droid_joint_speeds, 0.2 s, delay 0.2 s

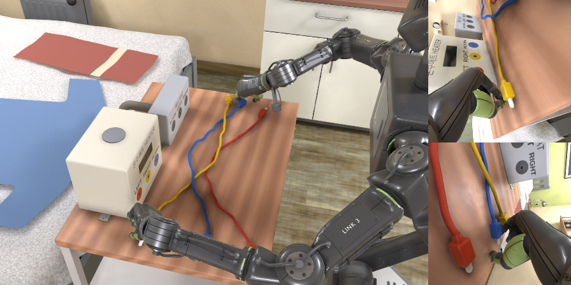R joints 51 60 -66 119 20 -83 36, 487 -329 852, 11 -54 -83, 98 18 1, 21, tips 15 22 124, 15 73 125, 6 43 74, -10 40 66, -21 39 60. L joints 61 48 -59 63 107 -49 -104, 652 317 855, 62 5 -78, -8 100 -1, 0, tips 10 -43 123, 17 -47 124, 6 -44 65, -10 -41 58, -21 -41 53. Torso joints 377. Base. Camera 282 970 1809, 18 -73 -66, -97 -25 0

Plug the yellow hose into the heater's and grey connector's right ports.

[0.23, -0.19, 0.10, -0.13, 0.18, -0.19, -0.19, 0.78, 0.000, 0.000, 0.000, 0.000, 0.000, 0.000, 0.000, 0.000, 0.000, 0.000, 0.000, 0.000, 0.000, 0.000, 0.000, 0.00, 0.13, -0.03, 0.25, -0.12, 0.08, 0.24, 1.00, 0.000, 0.000, 0.000, 0.000, 0.000, 0.000, 0.000, 0.000, 0.000, -0.005, -0.003, -0.002, 0.000, 0.000, 0.000, 0.000, 0.000, 0.000, 0.00]
